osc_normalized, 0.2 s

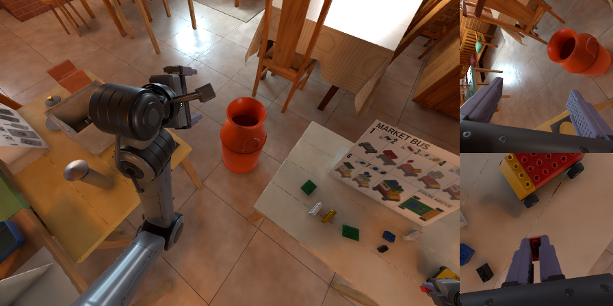R 36 -667 82, 1 -31 -95, -100 -4 0, 15. L 540 74 481, 74 -27 -61, -64 -2 -77, 94. Base. Camera 222 -3 799, 44 -2 -90, -5 -100 0

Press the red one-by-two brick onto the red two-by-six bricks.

[-0.114, -0.254, 0.057, 0.003, -0.013, 0.135, 1.00, 0.000, 0.000, 0.000, 0.000, 0.000, 0.000, -1.00, 0.000, 0.000, 0.000]
